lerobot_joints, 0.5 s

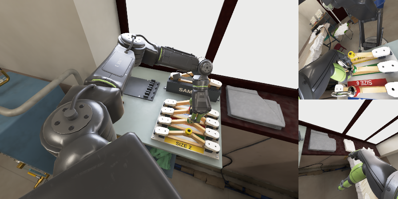R joints 95 27 -64 86 -119 97 -129, 579 -113 399, 0 0 -100, 100 0 0, 96, tips 15 -12 123, 21 106 124, 4 106 125, -13 107 122, -28 104 102. L joints 89 49 -108 82 130 -77 -103, 436 233 125, 0 0 -100, 59 81 0, 15, tips 15 -32 124, 25 -63 126, 6 -60 124, -10 -41 57, -22 -41 52. Torso joints 461. Base. Head 54 48. Camera 71 65 632, 39 54 -74, 81 -59 0
{"right_j1.pos": 95.1, "right_j2.pos": 26.8, "right_j3.pos": -64.5, "right_j4.pos": 86.4, "right_j5.pos": -119.1, "right_j6.pos": 97.0, "right_j7.pos": -128.7, "right_grip.pos": 100, "right_thumb_x.pos": 14.9, "right_thumb_y.pos": -12.0, "right_thumb_z.pos": 123.1, "right_index_x.pos": 21.1, "right_index_y.pos": 105.6, "right_index_z.pos": 124.2, "right_middle_x.pos": 3.9, "right_middle_y.pos": 106.3, "right_middle_z.pos": 125.3, "right_ring_x.pos": -12.5, "right_ring_y.pos": 106.7, "right_ring_z.pos": 121.6, "right_little_x.pos": -28.2, "right_little_y.pos": 104.4, "right_little_z.pos": 102.2, "left_j1.pos": 89.0, "left_j2.pos": 48.7, "left_j3.pos": -107.6, "left_j4.pos": 82.4, "left_j5.pos": 129.9, "left_j6.pos": -76.9, "left_j7.pos": -103.4, "left_grip.pos": 16, "left_thumb_x.pos": 15.0, "left_thumb_y.pos": -31.7, "left_thumb_z.pos": 123.6, "left_index_x.pos": 25.0, "left_index_y.pos": -63.3, "left_index_z.pos": 125.6, "left_middle_x.pos": 6.1, "left_middle_y.pos": -60.0, "left_middle_z.pos": 124.2, "left_ring_x.pos": -9.7, "left_ring_y.pos": -40.8, "left_ring_z.pos": 57.4, "left_little_x.pos": -21.5, "left_little_y.pos": -41.0, "left_little_z.pos": 52.0, "t1.pos": 461.1, "forward.pos": 0.0, "left.pos": 0.0, "turn_left.pos": 0.0, "pan.pos": 54.1, "tilt.pos": 47.8}

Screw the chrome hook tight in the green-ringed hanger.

{"right_j1.pos": 94.5, "right_j2.pos": 27.1, "right_j3.pos": -64.6, "right_j4.pos": 87.2, "right_j5.pos": -119.3, "right_j6.pos": 96.7, "right_j7.pos": -128.2, "right_grip.pos": 100, "right_thumb_x.pos": 14.9, "right_thumb_y.pos": -12.0, "right_thumb_z.pos": 123.1, "right_index_x.pos": 21.1, "right_index_y.pos": 105.6, "right_index_z.pos": 124.3, "right_middle_x.pos": 3.9, "right_middle_y.pos": 106.3, "right_middle_z.pos": 125.3, "right_ring_x.pos": -12.6, "right_ring_y.pos": 106.7, "right_ring_z.pos": 121.6, "right_little_x.pos": -28.2, "right_little_y.pos": 104.3, "right_little_z.pos": 102.2, "left_j1.pos": 89.4, "left_j2.pos": 32.9, "left_j3.pos": -109.9, "left_j4.pos": 77.2, "left_j5.pos": 113.9, "left_j6.pos": -101.4, "left_j7.pos": -147.2, "left_grip.pos": 0, "left_thumb_x.pos": 18.1, "left_thumb_y.pos": -53.6, "left_thumb_z.pos": 115.7, "left_index_x.pos": 21.7, "left_index_y.pos": -48.3, "left_index_z.pos": 120.5, "left_middle_x.pos": 5.8, "left_middle_y.pos": -52.0, "left_middle_z.pos": 121.2, "left_ring_x.pos": -10.7, "left_ring_y.pos": -42.0, "left_ring_z.pos": 56.2, "left_little_x.pos": -21.5, "left_little_y.pos": -41.8, "left_little_z.pos": 51.4, "t1.pos": 466.6, "forward.pos": 0.0, "left.pos": 0.0, "turn_left.pos": 0.0, "pan.pos": 54.1, "tilt.pos": 47.7}
